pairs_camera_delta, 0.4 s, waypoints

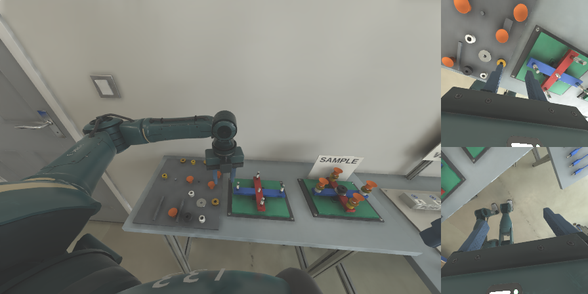R 380 154 205, 0 79 61, 91 26 -33, 110. L 11 110 503, 1 79 61, 99 -8 9, 45. Base. Camera 505, 0 -80 -61

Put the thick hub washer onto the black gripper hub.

R: rotation rx=+0.0 ry=+0.0 rz=+0.0 | L: position x=-72 y=+47 z=+7 rotation rx=-0.4 ry=-4.7 rz=-3.1 | base forward=+0 left=+0 turn_left=+0.0
